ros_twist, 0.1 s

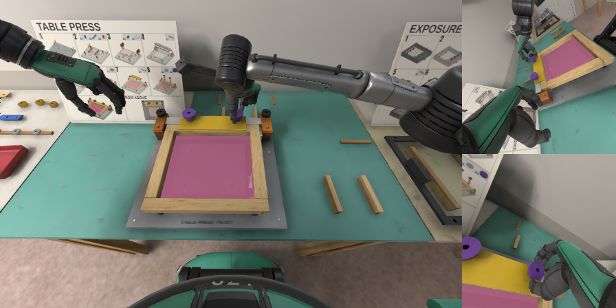R 525 -16 106, 0 0 -100, 97 -26 0, 38, tips 14 21 124, 24 74 125, 6 74 125, -10 43 56, -22 42 51. L 481 322 156, 0 1 -100, -26 97 1, 48, tips 15 -15 125, 23 -79 125, 6 -79 125, -10 -40 66, -21 -39 60. Base. Head 0 46. Camera 143 0 442, 58 0 -82, 0 -100 0

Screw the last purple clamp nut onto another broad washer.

right_twist: {linear: {x: 0.000, y: 0.000, z: 0.000}, angular: {x: 0.00, y: 0.00, z: 0.00}}
right_gripper: {position: 0.046}
right_thumb: {thumb_x: 0.000, thumb_y: 0.000, thumb_z: 0.000}
right_index: {index_x: 0.000, index_y: 0.000, index_z: 0.000}
right_middle: {middle_x: 0.000, middle_y: 0.000, middle_z: 0.000}
right_ring: {ring_x: 0.000, ring_y: -0.010, ring_z: 0.023}
right_little: {little_x: 0.001, little_y: -0.002, little_z: 0.022}
left_twist: {linear: {x: 0.000, y: 0.000, z: 0.000}, angular: {x: 0.00, y: 0.00, z: 0.00}}
left_gripper: {position: 0.048}
left_thumb: {thumb_x: 0.000, thumb_y: 0.000, thumb_z: 0.000}
left_index: {index_x: 0.000, index_y: 0.000, index_z: 0.000}
left_middle: {middle_x: 0.000, middle_y: 0.000, middle_z: 0.000}
left_ring: {ring_x: 0.000, ring_y: 0.000, ring_z: 0.000}
left_little: {little_x: 0.000, little_y: 0.000, little_z: 0.000}
cmd_vel: {linear: {x: 0.000, y: 0.000}, angular: {z: 0.00}}
head: {pan: 0.00, tilt: 0.00}
